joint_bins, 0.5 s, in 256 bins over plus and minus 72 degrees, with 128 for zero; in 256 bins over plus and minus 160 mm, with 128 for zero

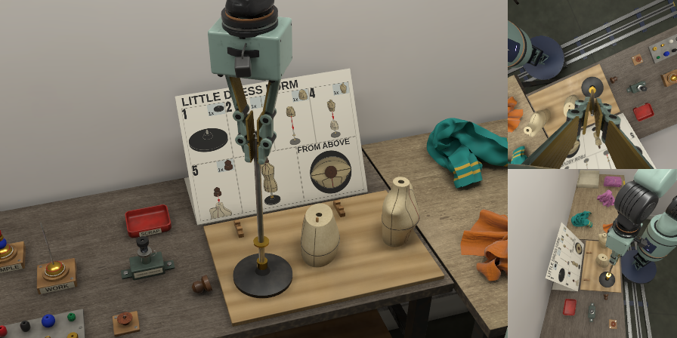R joints -5 17 118 0 44 73, 626 49 336, 0 0 -100, 93 37 0, 11. Torso joints 145. Camera -20 800 1009, 53 -61 -59, -77 -63 -4

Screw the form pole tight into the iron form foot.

128 128 128 128 128 206 0 128
